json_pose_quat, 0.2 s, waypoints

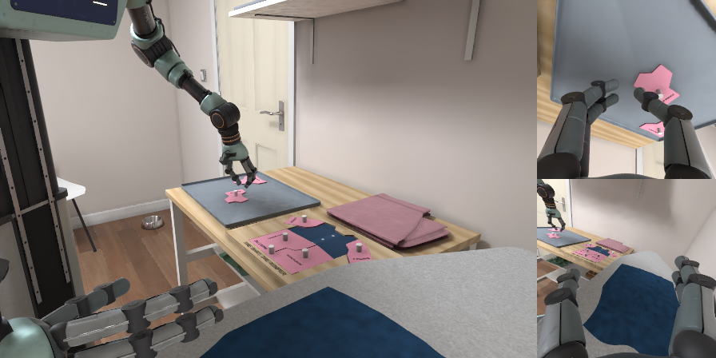R 427 -309 255, 42 90 -7, 87 -39 29, 126, tips 0 -75 146, 12 74 147, -12 74 147. L 229 529 92, 13 23 -96, -96 25 -7, 20, tips 0 19 145, 12 -18 147, -12 -18 147. Base. Camera 606 -556 457, -24 92 -30, 97 25 -1
{"right": {"position": [0.427, -0.309, 0.255], "rotation": [0.277, -0.552, -0.479, -0.623], "gripper": 0.126, "thumb": [0.000, -0.075, 0.146], "index": [0.012, 0.074, 0.147], "middle": [-0.012, 0.074, 0.147]}, "left": {"position": [0.229, 0.529, 0.092], "rotation": [0.124, -0.609, 0.782, 0.049], "gripper": 0.020, "thumb": [0.000, 0.019, 0.145], "index": [0.012, -0.018, 0.147], "middle": [-0.012, -0.018, 0.147]}, "base": [0.000, 0.000, 0.000]}

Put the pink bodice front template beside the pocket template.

{"left": {"position": [0.198, 0.567, 0.090], "rotation": [0.063, -0.634, 0.770, 0.033]}}
